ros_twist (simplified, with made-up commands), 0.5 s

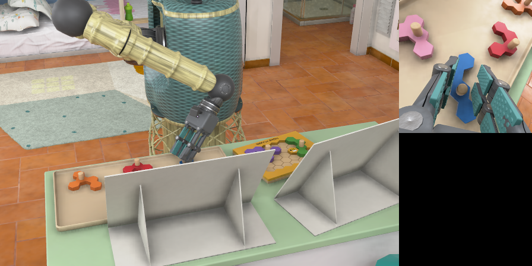R 603 -120 55, 36 -57 -74, -84 -54 0, 32. Camera 1956 -236 853, -87 11 -47, 13 99 -2

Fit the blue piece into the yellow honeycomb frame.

twist: {linear: {x: 0.001, y: -0.002, z: -0.001}, angular: {x: -0.01, y: 0.02, z: 0.02}}
gripper: {position: 0.015}
